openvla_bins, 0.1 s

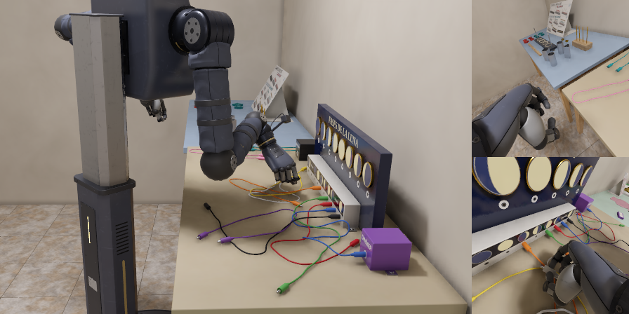R 171 83 1511, 23 85 48, 49 32 -81, 1, tips 18 35 107, 19 57 108, 6 45 62, -10 43 56, -22 42 51. L -279 -138 1843, 31 92 25, -9 29 -95, 9, tips 17 -30 106, 18 -65 108, 6 -43 74, -10 -40 66, -21 -39 60. Base. Camera 558, 2 -96 -30

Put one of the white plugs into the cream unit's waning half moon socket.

130 132 120 128 149 135 0 128 128 128 128 128 128 128 128 128 128 128 128 128 128 128 128 128 128 128 128 128 24 128 128 128 128 128 128 128 128 128 128 128 128 128 128 128 128 128 128
